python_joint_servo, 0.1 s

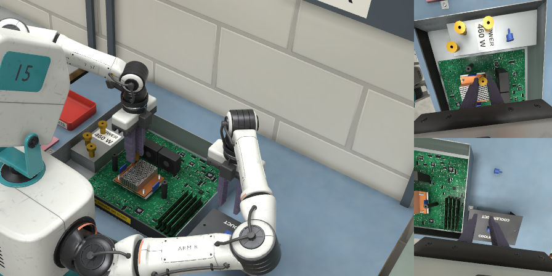R joints 123 59 -106 103 -70 99 -138, 428 -306 100, 0 0 -100, 3 -100 0, 34. L joints 127 8 -121 86 -49 73 154, 453 16 55, 0 0 -100, 100 3 0, 25. Torso joints 218. Base. Camera -529 -819 1265, 64 40 -66, 58 -81 7
right.servo_j([2.155, 1.026, -1.842, 1.795, -1.226, 1.730, -2.414])
right.gripper.move(0.034)
left.servo_j([2.223, 0.132, -2.108, 1.502, -0.858, 1.269, 2.681])
left.gripper.move(0.025)
torso.move(0.218)
base.move(0.000, 0.000, 0.000)

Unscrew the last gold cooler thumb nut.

left.servo_j([2.185, 0.154, -2.056, 1.502, -0.911, 1.303, 2.412])
left.gripper.move(0.038)
